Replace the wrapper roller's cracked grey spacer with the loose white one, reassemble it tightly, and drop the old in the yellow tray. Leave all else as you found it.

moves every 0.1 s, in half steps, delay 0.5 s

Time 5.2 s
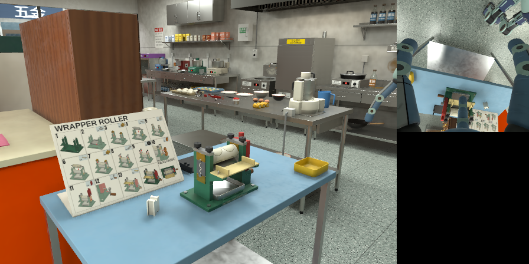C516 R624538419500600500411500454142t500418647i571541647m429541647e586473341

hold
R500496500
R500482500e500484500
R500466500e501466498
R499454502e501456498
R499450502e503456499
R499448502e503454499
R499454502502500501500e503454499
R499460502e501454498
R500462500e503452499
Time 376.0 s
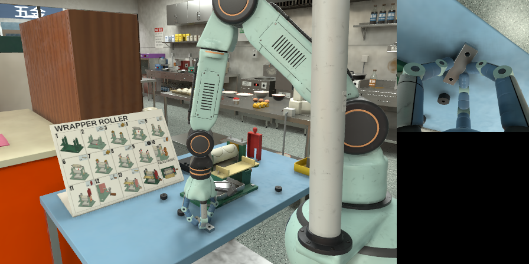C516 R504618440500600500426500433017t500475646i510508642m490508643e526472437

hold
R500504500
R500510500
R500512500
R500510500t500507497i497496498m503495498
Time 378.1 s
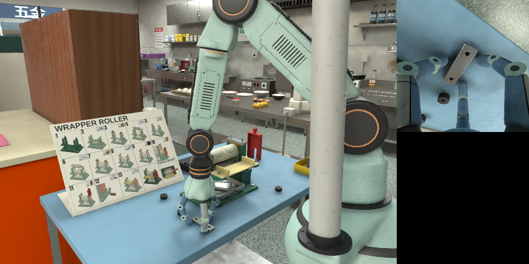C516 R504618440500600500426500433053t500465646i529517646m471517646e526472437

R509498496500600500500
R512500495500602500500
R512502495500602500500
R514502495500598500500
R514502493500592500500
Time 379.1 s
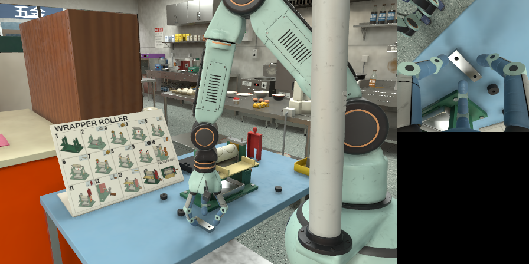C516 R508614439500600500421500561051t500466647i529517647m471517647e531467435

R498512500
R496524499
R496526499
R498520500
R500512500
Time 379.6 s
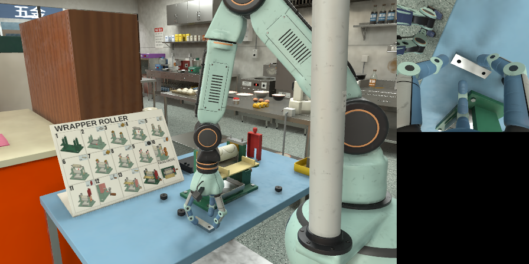C516 R509614438500600500433500574051t500466647i529517647m471517647e531467435

hold
hold
hold
R502504500t500505500i496498500m504498500
R502502500
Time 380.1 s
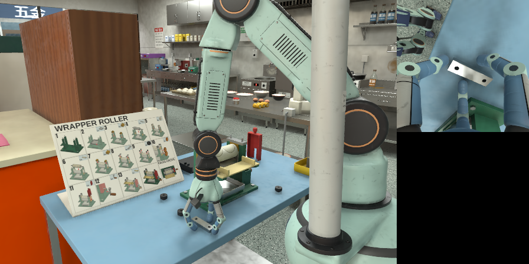C516 R508619438500600500432500574051t500466647i529516646m471517646e527471437

Rt500505500
Rt500505500i496498500m504498500
Rt500505500i496498500m504498500
R500500502t500505500i496498500m504498500
Rt500500499i496498500m504498500
Ri496498500m504498500
Rt500498500i496498500m504497500
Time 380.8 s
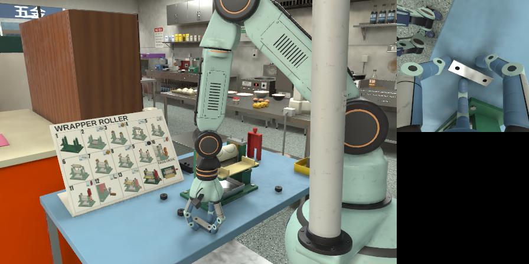C516 R508619438500600500432500574043t500471647i526515646m474515646e527471437

Ri496498500m504497500
R500496500i496498500m504497500
R500490498i496498500m504498500
R500486498t500501500i500499500m501500500
R500486500t500504499i496497498m505498498
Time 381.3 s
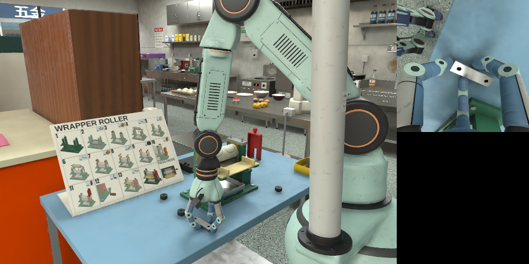C516 R508619438500600500433500574033t500473646i520512646m480512646e527471437

R500492500t500508497i493496496m508496496
Rt500508497i492496496m508495496
Rt500503501i499499502m502499501
Ri501501503m499500503
Rt500500502i501500503m499500503
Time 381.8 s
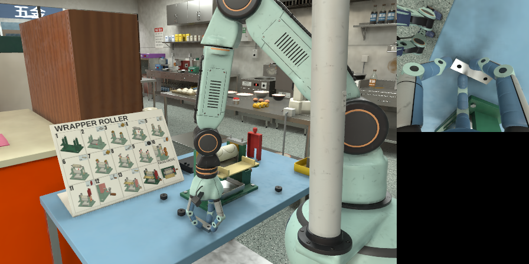C516 R508616438500600500432500574028t500473647i517510646m483510647e529469436

Rt500504501i497498501m502499501
Rt500505500i496498500m504498500
Rt500505500i495497500m505498500
Rt500505500i495497500m505497500
Rt500505500i495497500m505497500
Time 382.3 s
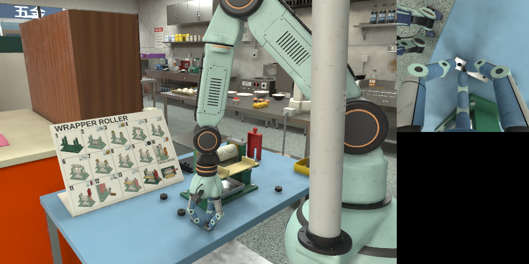C516 R508616438500600500432500574016t500480646i512507647m488506647e529469436

Rt500505500i496498500
Rt500498500i505503499m495503499
Rt500485500i516510499m483510499
Rt500477500i522514499m478514499
Rt500482500m481511500
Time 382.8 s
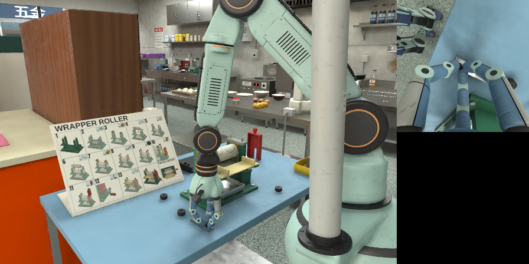C516 R508616438500600500432500574002t500488647i507503648m493503648e529469436

hold
hold
hold
hold
hold
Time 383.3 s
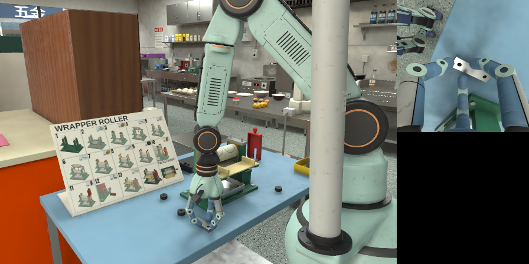C516 R508616438500600500432500574047t500468647i526516647m473515647e529469436

hold
R498506501
R497512503
R498514501
R498514500
hold
R500502500
Rt500506500i496497500m504498500
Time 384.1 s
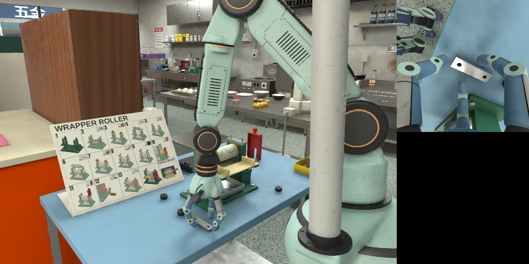C516 R508617438500600500433500574052t500466647i529517647m470517647e528470436

hold
Rm504498500
Rt500506500i496498500m504498500
Ri496498500m504498500
Rt500506500i496498500m504498500
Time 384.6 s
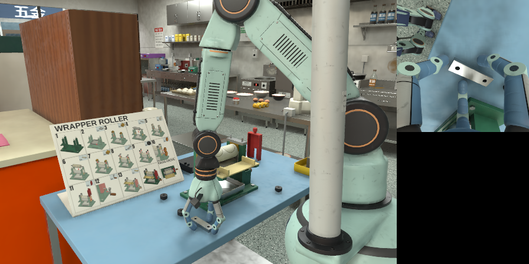C516 R508619438500600500432500574051t500466647i529517646m470517646e527471437

Rt500500499i496498500m504498500
Ri496498500m504498500
Rt500498500i496498500m504498500
Ri496498500m504498500
Ri496498500m504498500
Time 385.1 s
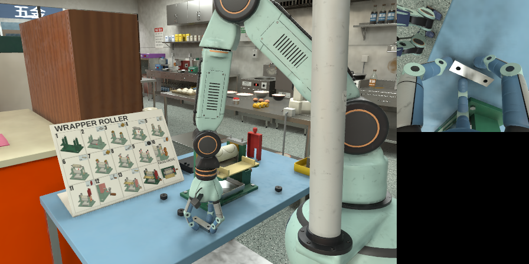C516 R508619438500600500433500574037t500474647i523513646m476514646e527471437

Ri496498500m500501500
Ri499499500m499501500
Rt500504498i497498498m504498498
Rt500507497i493496496m509495496
Rt500510497i490494495m512493495
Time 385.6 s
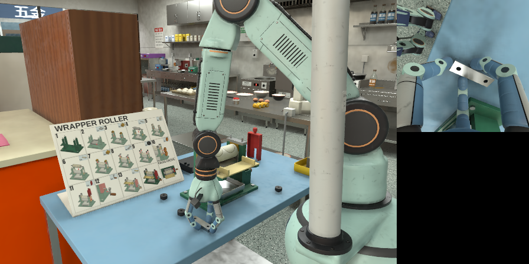C516 R508619438500600500432500574030t500473647i518510646m481511647e527471437

Rt500507498i492496496m509495496
Ri491496496
Rm509497496
Ri490497496m510497496
hold
R500498500
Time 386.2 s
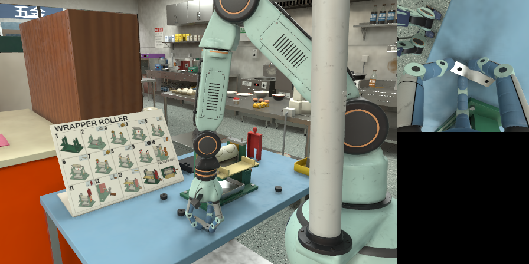C516 R508619438500600500432500574024t500477646i516508645m483509646e526471437

R500492500i489496495m511497496
R500486500t500505498
R500484500
R500488500
Ri488497495m512496495
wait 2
R500488502502500500500t500504499
R495478505m512497495
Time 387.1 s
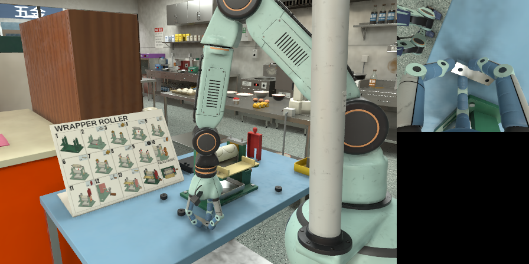C516 R508616438500600500432500574024t500478645i516508646m483510646e529469436

R482476514501502502500
R469484525501502502500
R461492534503502503500t500503499
R459496535503504503500m513496495
R461498534503504503500i487497495
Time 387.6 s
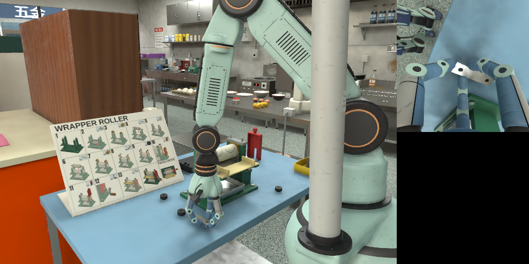C516 R508614439500600501432499574024t500478645i516509646m483510646e531467435

R464500530503502503500
R472500524m513496494
R479498518501502502500
R487498509
Rt500502499i488498494
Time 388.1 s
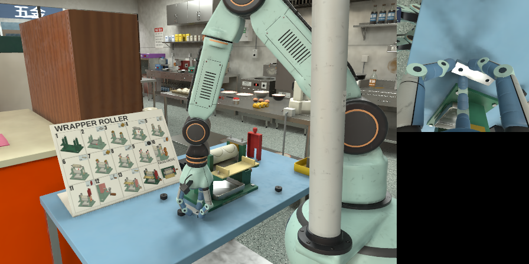C516 R498611446498600503435497576024t500478645i516509646m483510646e530468438

hold
hold
R500488500m513497494
R500474500
R500460500
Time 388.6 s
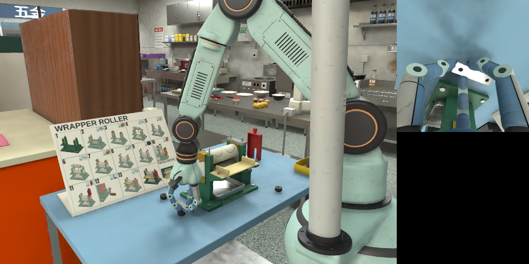C516 R493611451496600504436495576024t500478645i516509646m483510646e529470439

R500448500
R502434500
R502424500t500502500
R503418503
R504418509i487499495
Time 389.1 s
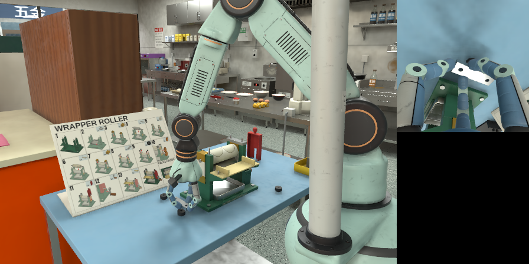C516 R493606451496600504436495576024t500478645i516509646m483510646e533467438

R509418514
R513422522
R522428530t500501499
R527434540
R533446549
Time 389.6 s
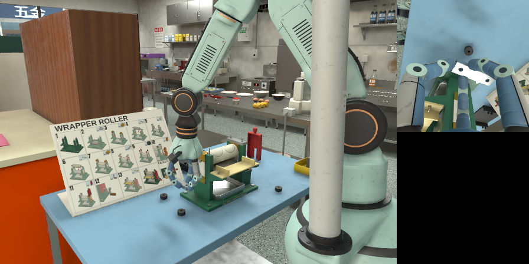C516 R493588451496600504436494576024t500478646i516509646m483510646e547456433

R538458556502500499500
R541466561
R539476559
R534498547
R525518535
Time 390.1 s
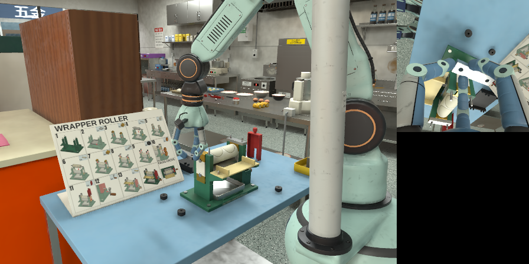C516 R499569459496600504436494576024t500478645i516510646m483510646e562449430

R512528519
R504526507
R502516500
hold
hold
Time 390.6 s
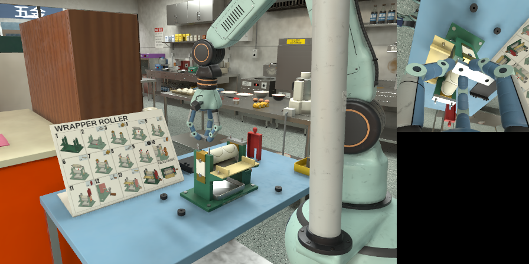C516 R509564474496600504435494576024t500478645i516510646m483510646e567448432

hold
R498502500500498502500
R498504500499496504500
R500504500
R500506500
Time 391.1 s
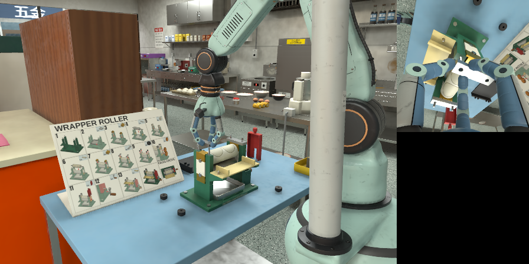C516 R510568475496600505435494576024t500478645i516510646m483510646e565449433

R500508500
R500508500
R500506500
R500508500
hold
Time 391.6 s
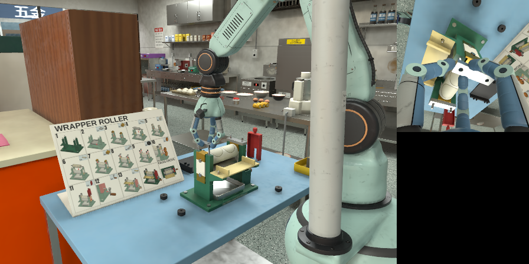C516 R510569475495600504434493575024t500478645i516510646m483510646e565449434

hold
hold
R500502498
hold
R500504498503500505500
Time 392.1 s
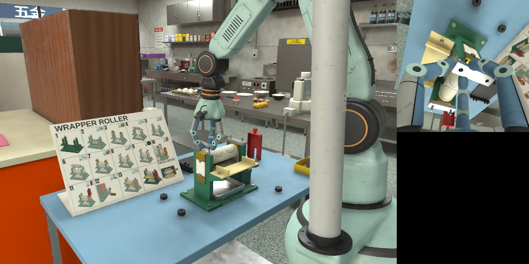C516 R510571476495600504434493575024t500478645i516510646m483510646e564450434

R503506497508500510500
R502506499509500513500
R500504498509500513500
R500506498509500513500
R500504498509498513500i487497494
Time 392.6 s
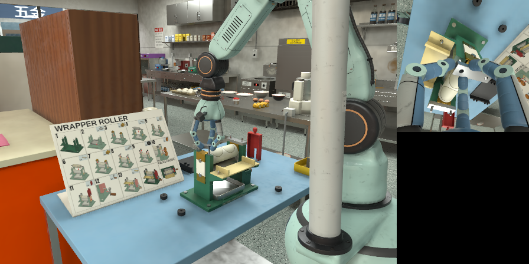C516 R510572475492600506434491575025t500478645i516510646m483510646e564450434

hold
hold
hold
R498506500
R500512500
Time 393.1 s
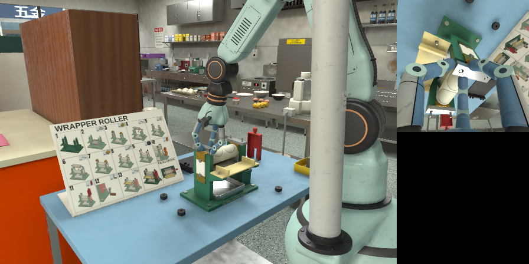C516 R510573475482597514436478573025t500478645i515510646m482510646e568448432

R500514500
R498510500i488498495
R500506498
Ri487497494
hold
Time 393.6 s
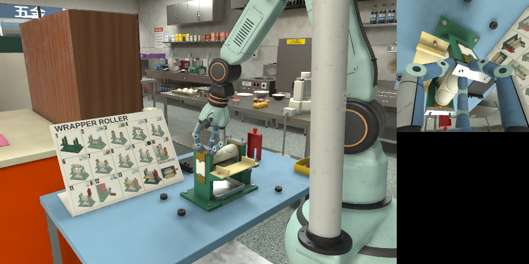C516 R510574475481597514436477573025t500477645i515510646m482510646e567448432

hold
R498500500t500501500i494499498m507499498
Rt500501500i500500501m501500500
Rt500498500i502501500m498501500
Rt500495500i503502500m497502500
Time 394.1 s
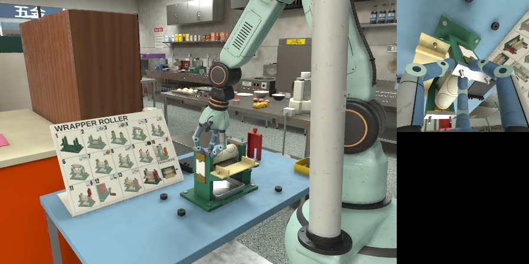C516 R510576475481597514436477573025t500477645i515510645m482510646e566449433

Rt500489500i511507499m491506499
Rt500492501i511506501m490507500
Rm493505500
Rm497502501
hold
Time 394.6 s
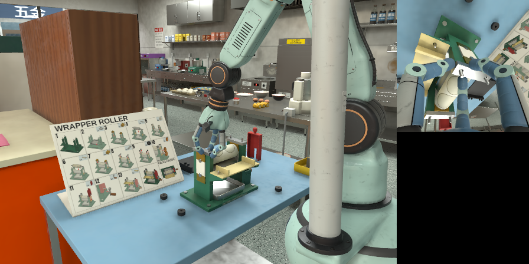C516 R510576475481597514436477573031t500474645i518511646m479511646e566449433

Ri501500500
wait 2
R500474500
R500450498t500505500i495497500m505497500
R501438488500494498500
R500442473499488496500t500505500
R493462451499482494500t500503499i496497498m505497498
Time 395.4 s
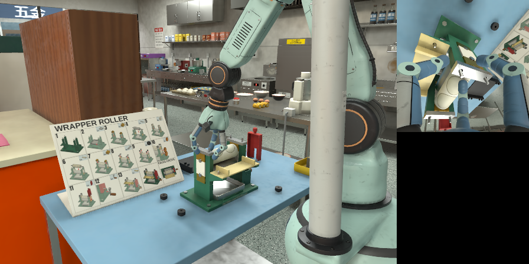C516 R510576475481597514436477573050t500467646i528516647m471517647e566449433

R483488432500478492500t500499500i499499500m501499500
R469512433498476489500t500500501
R458530443498476489500t500500501i501501501
R444548460496472491500
R436562476496466491500
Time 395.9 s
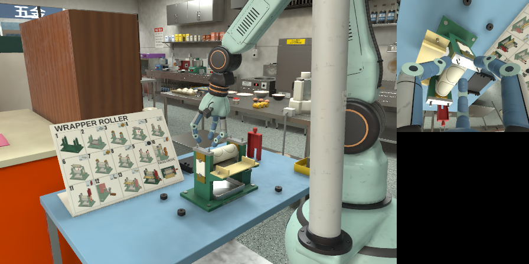C516 R510563471482598513431478569039t500473646i524514647m476514647e575445425

R439580487496462491500
R448592496494462490500
R463602501494462490500
R476610505496462491500
R489606503496468493500
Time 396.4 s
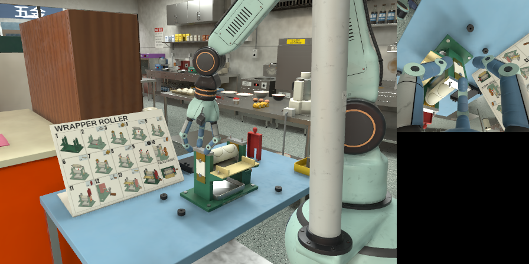C516 R499570456489599509415486550038t500473647i523513647m476513647e561449429

R498596501495474495500
R502574500497482497500
R500552500498488500500
R500526500500494500500
R502508500
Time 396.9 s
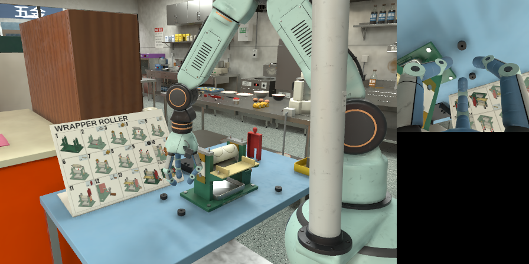C516 R488599456498600501401498515038t500473647i523513647m476513647e535465439

hold
hold
R500514500
R502530499
R502532499
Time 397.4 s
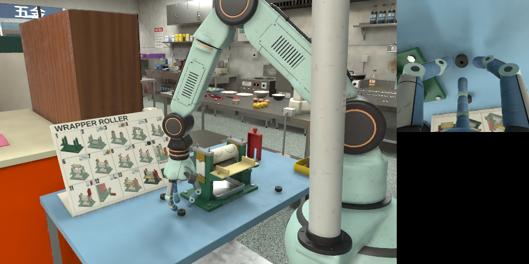C516 R488611456500600500400500505038t500473647i523513647m476513647e528473442

R502524500
R500512500
R500504500
hold
Rt500506500i495497500m505497500
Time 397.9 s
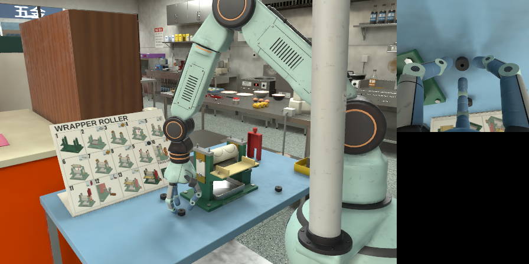C516 R489616455500600500400500505038t500473647i523513647m476513647e525476444

hold
Rt500506500i495497500m505497500
Rt500506500i495497500m505497500
Rt500506500i495497500m505497500
Rt500506500i495497500m505497500
Rt500502499i497498499m503499499
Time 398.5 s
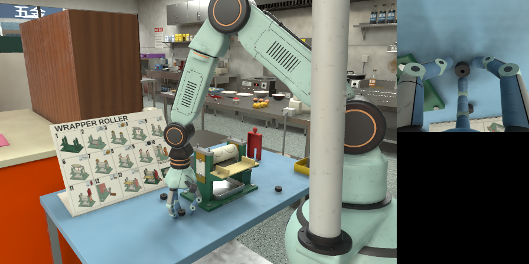C516 R489618456500600500400500505030t500477647i520512647m479512647e524477444

Rt500505497i493496496m507496496
R500502500t500508495i489494493m511494493
Rt500510495i488493493m512493493
Rt500509496
hold
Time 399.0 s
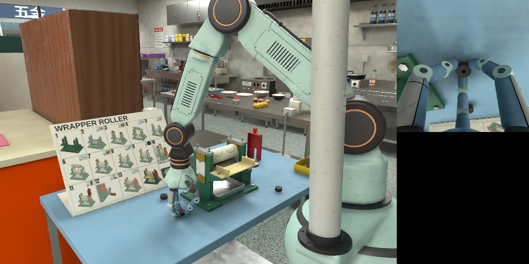C516 R489618456500600500400500505021t500483648i516509648m483510648e524477444

hold
R500472500500494500500
R500444500500482500500
R500416500500460500500
R500398500500438498500
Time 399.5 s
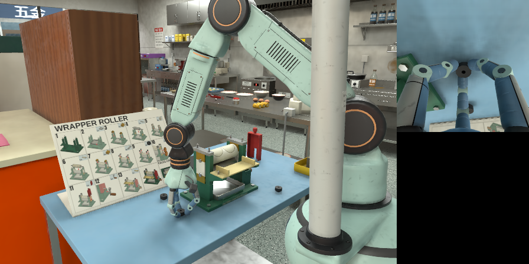C516 R489618456500600500400500505019t500483646i515509646m484509646e524477444

R501390502500420498500
R505388505500410500500
R512392511498406500500
R522396520499404498500
R535404535500402498500
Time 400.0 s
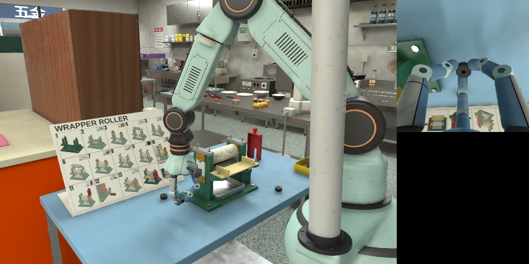C516 R489598456500600500405500469019t500483646i515509646m484509646e534466440

R546416546500404498500
R559432555500410498500
R566450561500418498500
R559476555500436498500
R545500544500454498500
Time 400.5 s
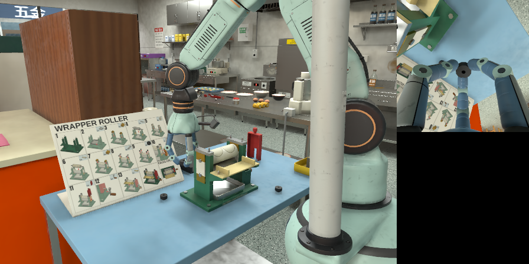C516 R494572460499600500456500410019t500483646i515509646m484509646e554453433

R525524525500470498500
R510536511500482498500i488495494
R503526503
hold
hold
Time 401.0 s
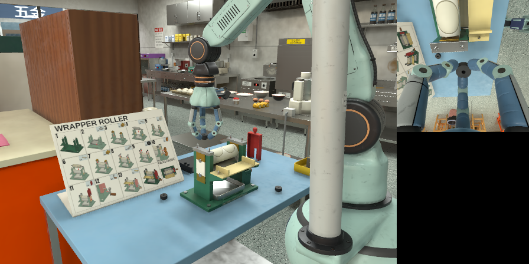C516 R510562475500600500524500403019t500483646i515509646m484509646e566449433

hold
R498504500
R498508501500500502500
R500514502
R500520500
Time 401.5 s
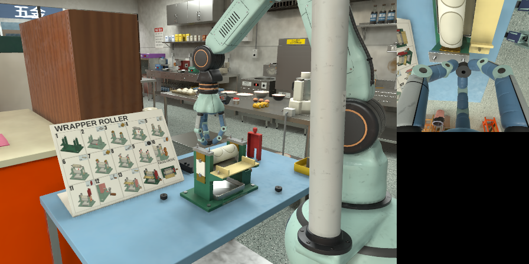C516 R510567475500600500529500404019t500483646i515509646m484509646e564450435

R500522500
R500518500
R500518498i490494496m512494495
hold
hold
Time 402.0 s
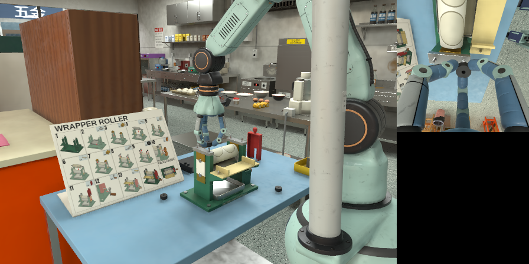C516 R510570476500600500529500404019t500483646i515509646m484509646e562450436

hold
R498498500500542500500i486496494m510493495
R498498500500586500500
R499498498502604500500
R499498498502604500500
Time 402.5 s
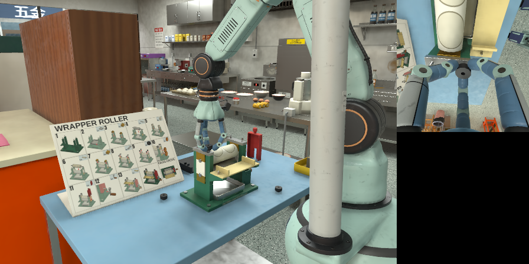C516 R510572476500600500529500404019t500484646i517508647m485510646e561451437

R498498500500604500500
R496498499500606500500
R496498499500606500500
R496500499500606502500
R496500501500604502500
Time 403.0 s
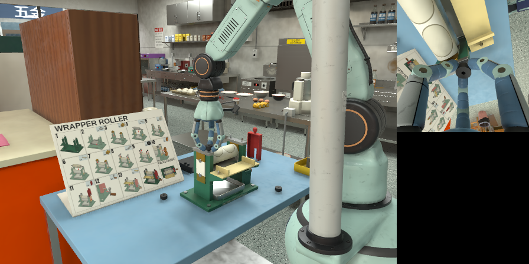C516 R511572476500600501462501408019t500483646i516508647m485509646e561451436

R496500501500606500500
R496500501500606500500i487498494m510494495
R496500501502604500500
R496498501502604500500
R496498501501604502500
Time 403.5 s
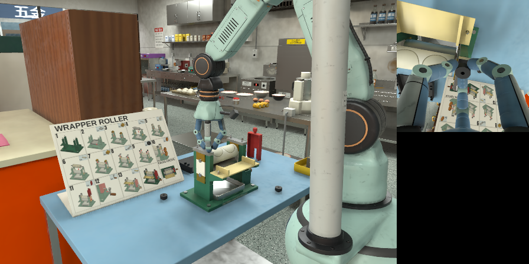C516 R511572475500600500402500480019t500483647i516507647m484508646e561451437

R497500503500606502500
R497500503500606500500
R497500503500606500500i489497495m513495494
R497498503502604500500
R500498502502602500500
